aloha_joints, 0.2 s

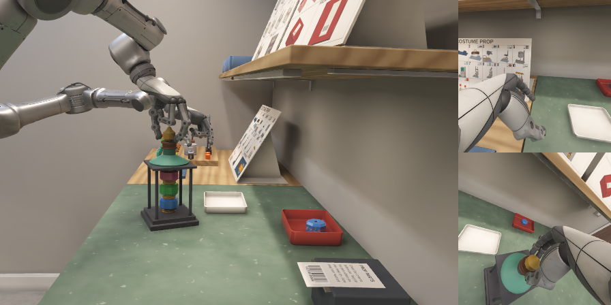R joints 141 51 -119 95 -76 83 -79, 579 -133 227, -1 -1 -100, 71 -70 0, 39, tips 14 23 134, 26 78 135, 6 79 135, -11 44 71. L joints 88 65 -73 103 75 -50 84, 755 151 161, 7 -53 -84, -99 -12 0, 40, tips 12 -12 134, 16 -89 135, 7 -47 80, -11 -43 71. Torso joints 519. Base. Camera 352 -1077 360, 38 91 -18, 93 -38 3
[1.530, 1.133, -1.266, 1.793, 1.304, -0.877, 1.464, 0.39, 0.012, -0.012, 0.134, 0.016, -0.089, 0.135, 0.007, -0.047, 0.080, -0.011, -0.043, 0.071, 2.458, 0.885, -2.069, 1.663, -1.325, 1.452, -1.381, 0.37, 0.014, 0.023, 0.134, 0.026, 0.078, 0.135, 0.006, 0.079, 0.135, -0.011, 0.044, 0.071, 0.519, 0.000, 0.000, 0.000]

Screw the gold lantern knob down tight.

[1.529, 1.132, -1.267, 1.793, 1.302, -0.877, 1.465, 0.38, 0.013, -0.012, 0.134, 0.017, -0.090, 0.135, 0.007, -0.047, 0.080, -0.011, -0.043, 0.071, 2.416, 1.038, -1.989, 1.769, -1.417, 1.243, -1.748, 0.37, 0.014, 0.023, 0.134, 0.026, 0.078, 0.135, 0.006, 0.079, 0.135, -0.011, 0.044, 0.071, 0.520, 0.000, 0.000, 0.000]
